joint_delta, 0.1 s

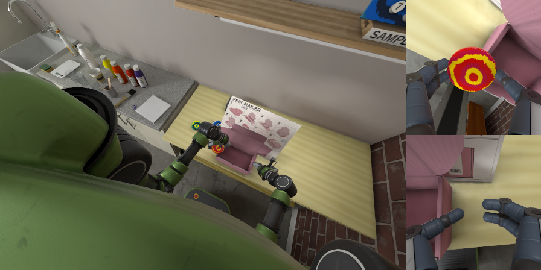R joints 9 -20 110 44 -70 57, 457 -203 83, 59 -6 -81, 1 -100 8, 28, tips 0 -23 129, 12 22 131, -12 22 130. L joints -12 -9 112 30 -77 125, 437 93 112, 5 3 -100, 40 -92 0, 76, tips 0 45 145, 12 -48 147, -12 -48 146. Torso joints 780. Base. Camera 89 28 916, 42 21 -89, 45 -90 0

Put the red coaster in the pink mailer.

R500500500500500500501t500500500i500500500m500500500 L451530465533470437485t500483499i500515500m500515500 B500500500
